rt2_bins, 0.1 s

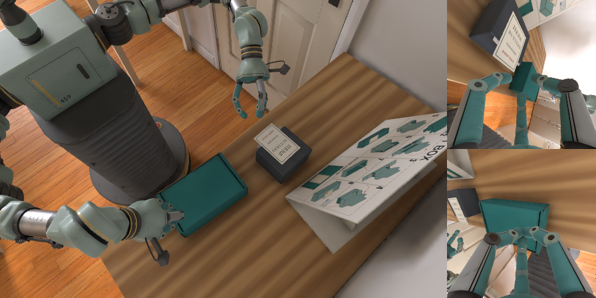R 634 7 131, 5 47 -88, -58 -71 -40, 0, tips 0 -6 146, 7 5 146, -7 5 147. L 549 349 129, 67 -55 -49, 59 0 80, 38, tips 0 27 146, 24 -13 146, -24 -13 147. Base. Camera 848 40 804, -37 23 -90, 65 76 -7

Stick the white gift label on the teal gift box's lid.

0 128 128 128 128 128 128 255 128 128 128 128 128 128 128 128 128 128 128 128 128 128 128 186 128 128 128 128 128 128 128 128 128 128 128 128
